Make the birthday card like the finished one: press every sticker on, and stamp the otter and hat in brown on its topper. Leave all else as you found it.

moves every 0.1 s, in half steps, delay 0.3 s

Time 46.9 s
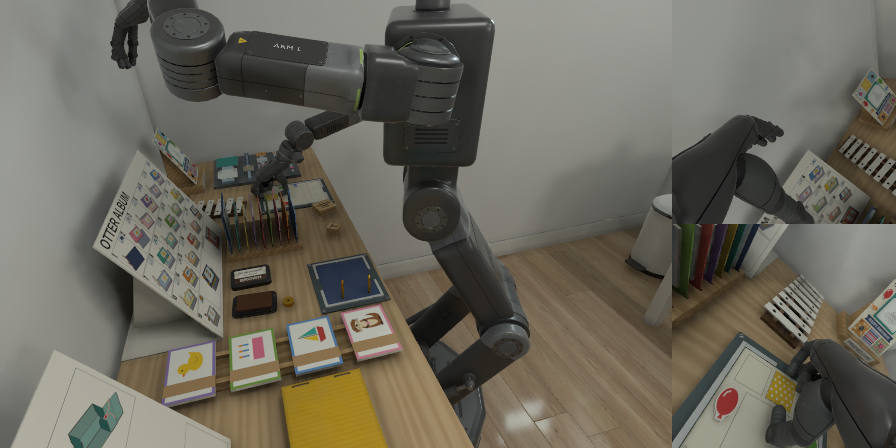C532 R442652531497600502402497479026t516519607i516575608m506544568r490541561l478540555e535587572 L403536475500600505598501479096t515512623i521394624m504394625r487393622l472396602e450522399

R527490504501500481500t500501500m500499504l501499502
R535494507501500477500m500500505r500500502l501499503
R534496505501500477500r500500502
R522502504r500500502l500500502
R509510500m500500501r500500502
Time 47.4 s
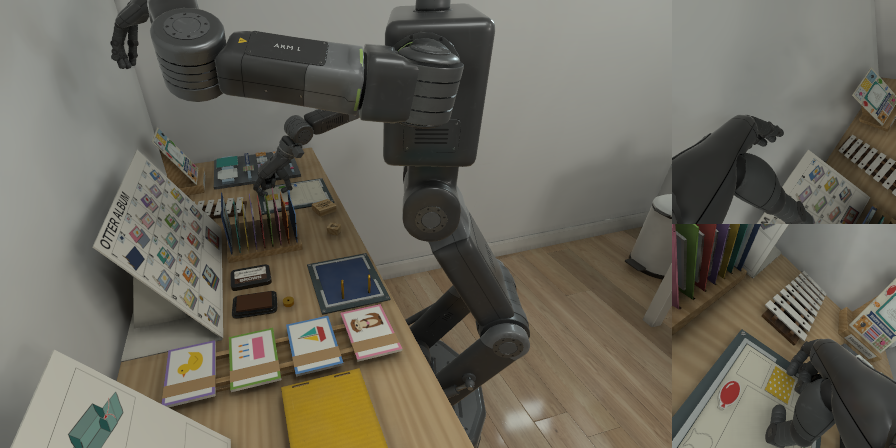C532 R447649532507600502403507479025t516519607i516575608m506543572r490541563l479539557e534584574 L403536475500600505598501479096t515512623i521394624m504394625r487393622l472396602e450522399

R504514498
R501512497
hold
R504508498501500497500i500501501
hold
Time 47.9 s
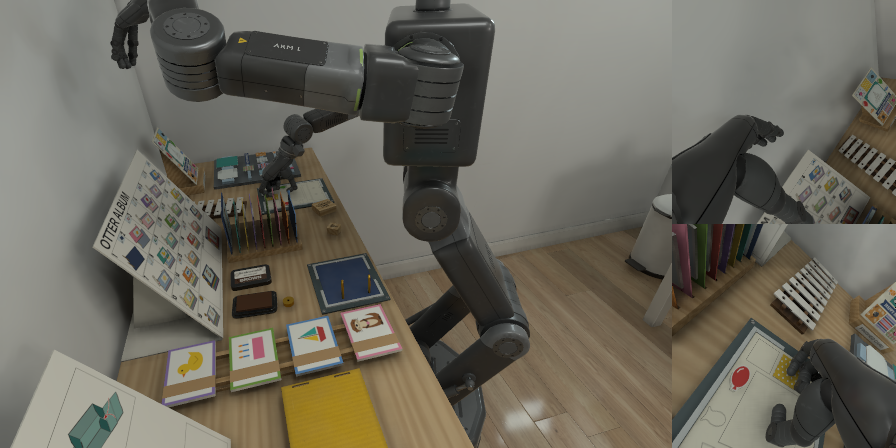C532 R449651532513599502403513479024t516519607i517573607m506543574r490541565l479539559e534584574 L403536475500600505598501479096t515512623i521394624m504394625r487393622l472396602e450522399

hold
R503490505502504499500i499503502
R498472514502510499500
R486462534501530502500
R480462549500550504500i500499500
